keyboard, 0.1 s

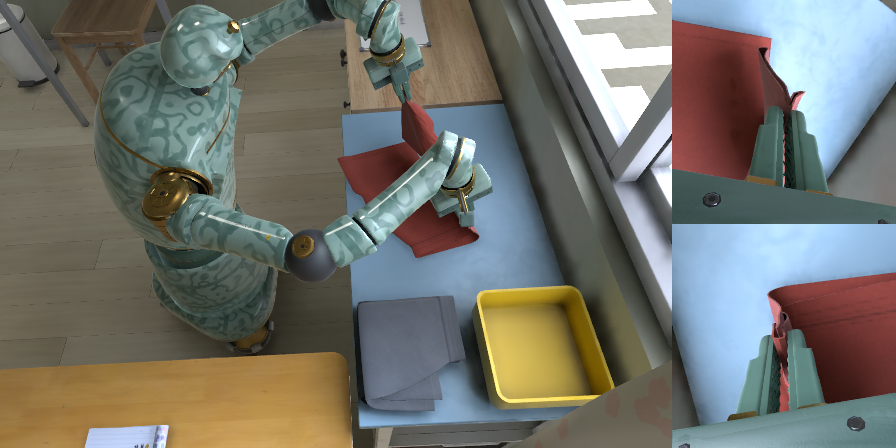R 220 800 541, 30 95 8, -91 31 -29, 8. L 109 704 800, 30 95 8, 92 -31 25, 4. Base. Camera 1695, -5 83 55, 100 6 0

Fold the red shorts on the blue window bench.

R> a3 f1 s1 x3 L> a7 f3 s2 l1 x3
